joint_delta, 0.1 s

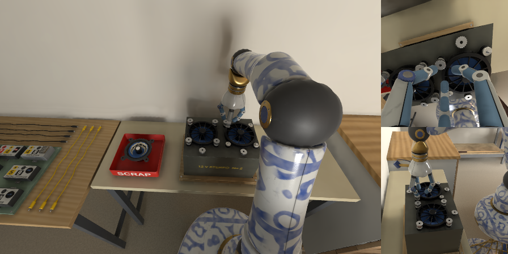R joints -7 19 -6 91 2 71 135, 520 20 232, 1 0 -100, -70 -72 -1, 33, tips 0 -24 147, 21 13 147, -21 12 147. Torso joints 487. Base. Camera 20 155 711, 69 4 -73, 5 -100 0

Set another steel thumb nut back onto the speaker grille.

R537459534557489484233499t500500500i500500500m500500500 B500500500
